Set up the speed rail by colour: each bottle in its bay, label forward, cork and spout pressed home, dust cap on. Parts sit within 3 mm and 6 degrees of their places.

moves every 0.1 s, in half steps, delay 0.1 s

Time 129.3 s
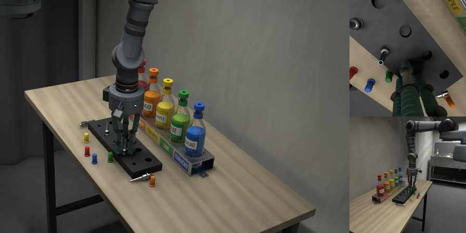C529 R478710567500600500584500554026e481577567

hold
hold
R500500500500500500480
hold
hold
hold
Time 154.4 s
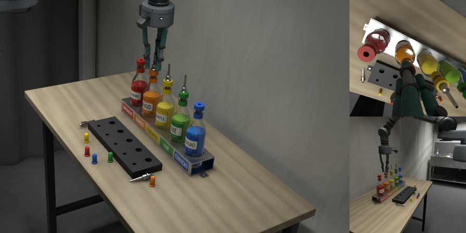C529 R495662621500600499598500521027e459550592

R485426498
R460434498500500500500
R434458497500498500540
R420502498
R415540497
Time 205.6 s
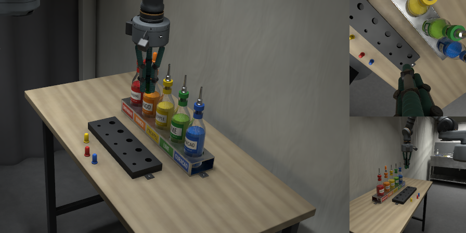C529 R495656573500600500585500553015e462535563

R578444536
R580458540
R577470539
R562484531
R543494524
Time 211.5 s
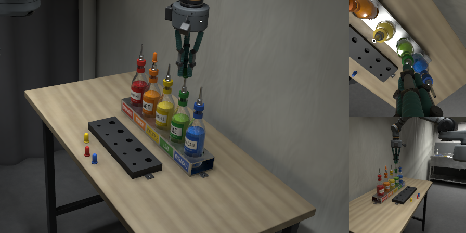C529 R517653585500600500585500553015e471548568

R501524502
R501520502
R500516500
R498510501
R498512501
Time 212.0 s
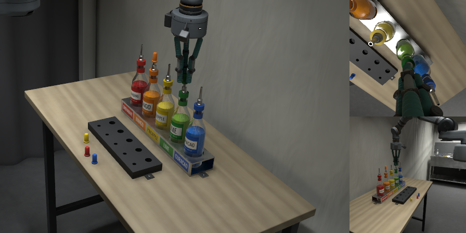C529 R517657585501600500585500553015e472550568

hold
hold
hold
hold
hold
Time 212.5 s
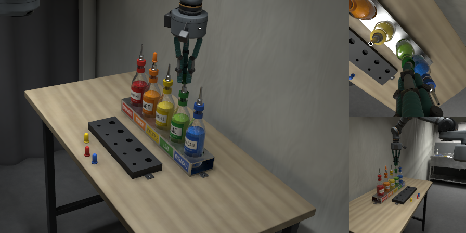C529 R517657585501600500585500553015e472550568

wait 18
R498506501
R498502501501500502512
R498500501
hold
hold
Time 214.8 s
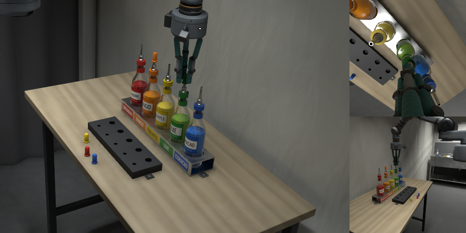C529 R517657585500600500585500553025e472550568

R500496500
R500484500
R498466501
R484444497
R469434493
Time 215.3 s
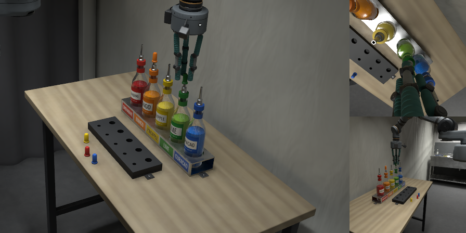C529 R517651586500600500585500553027e469545567

R440462487498504501500
R417500482498508501500
R411532482500510500500
R413550483501510502500
R417558482499512503500
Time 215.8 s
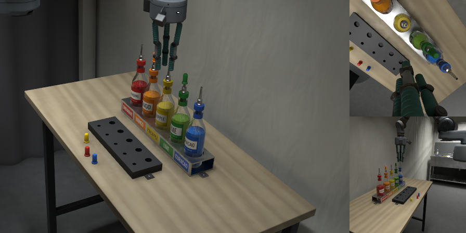C529 R497649581501600500588499548027e459532566

R421562483499512503500
R424566484501510502500
R428564485500510500500
R446550488500508500500
R467534494500506500500
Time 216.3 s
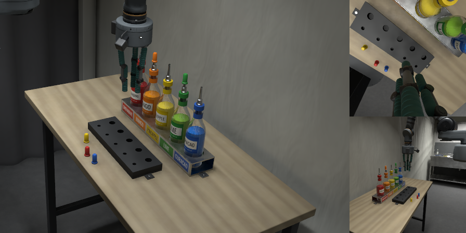C529 R476666577500600500592500539027e461536570

R475528493
R475528495501504502500
R475528495501504502500
R464540492500506500500e509534514
R448560487500510500500
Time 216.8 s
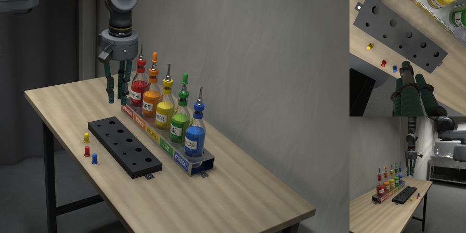C529 R469674575500600500594500534027e464543573

R435574487498510501500e520578511
R436578484498510501500
R441580485500510500500
R448576489500510500500
R460564492500508500500
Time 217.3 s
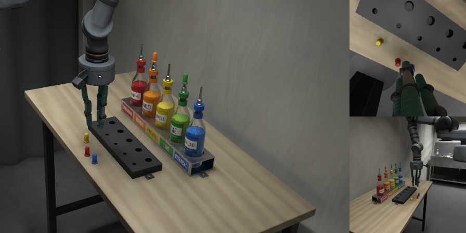C529 R453695571500600500597500525027e471568574

R475546495
R489526499500502500500
R497510499
hold
hold
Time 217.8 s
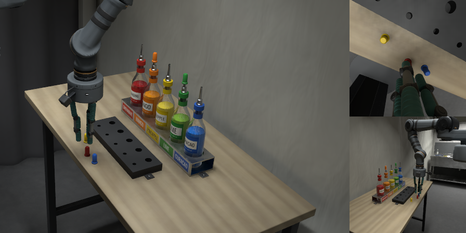C529 R448704570500600500598500522027e472577574

R501502502
R503512501
R506524498
R504536499
R502544499
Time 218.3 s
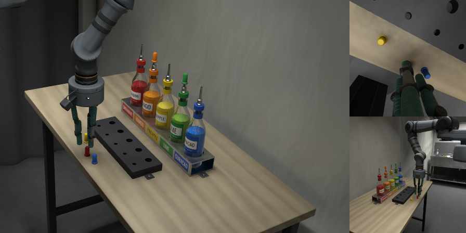C529 R449709570500600500598500522027e473582574

R500538500
R500528500
R500516500499500498500
R500506500
R500502500
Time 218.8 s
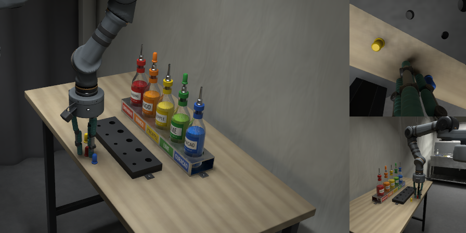C529 R449716570500600500598500522027e473589574

hold
R500500500500500500480
hold
hold
hold
hold
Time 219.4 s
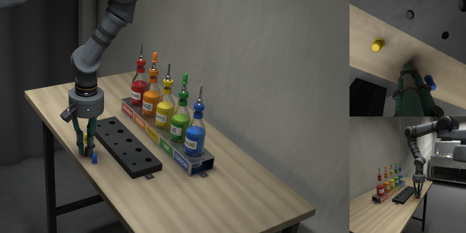C529 R449716570500600500598500522013e473589574

hold
hold
hold
hold
hold
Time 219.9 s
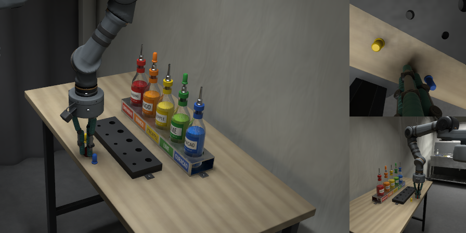C529 R449716570500600500598500522012e473589574

R501482502
R502462506
R505442517
R510426532
R515418550
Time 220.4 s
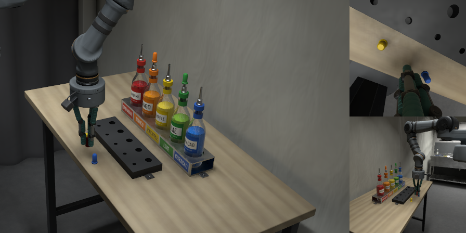C529 R450704574501600500598499522012e471575579

R518420559
R523422566
R524426570
R525428572
R525430572
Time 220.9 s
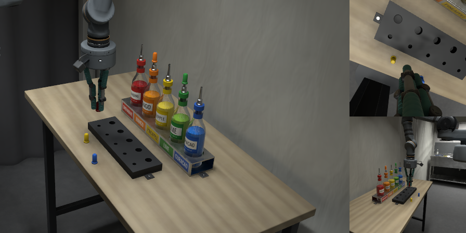C529 R456683592500600499598500522012e456550592

R527428573
R527428573
R528428571500500500500
R525430574
R530432575
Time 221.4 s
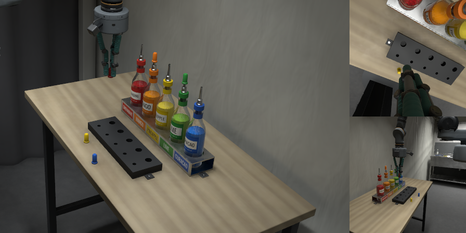C529 R463663611500600500598500522012e442536596

R534434575
R542442573
R550448574
R559460569
R561474561
